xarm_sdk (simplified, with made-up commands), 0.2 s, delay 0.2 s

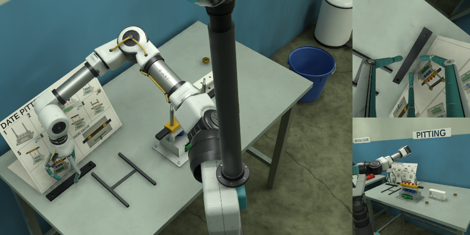R 542 -303 33, -1 0 -100, 72 -70 0, 57, tips 0 -35 199, 30 18 199, -30 17 200. Base. Camera 202 786 1503, -3 -68 -74, -100 4 0
arm.set_servo_cartesian([541.9, -302.5, 32.9, -180.0, 0.4, 45.7])
arm.set_gripper_position(279)
arm.move_thumb(0.0, -35.2, 199.4)
arm.move_index(30.3, 17.5, 199.1)
arm.move_middle(-30.4, 17.5, 199.7)
base.move(0.0, 0.0, 0.0)

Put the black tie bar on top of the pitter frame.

arm.set_servo_cartesian([541.8, -302.4, 20.0, -180.2, 0.1, 45.2])
arm.move_thumb(0.0, -35.3, 199.3)
arm.move_index(30.4, 17.6, 199.1)
arm.move_middle(-30.4, 17.6, 199.7)
base.move(0.0, -0.1, 0.0)
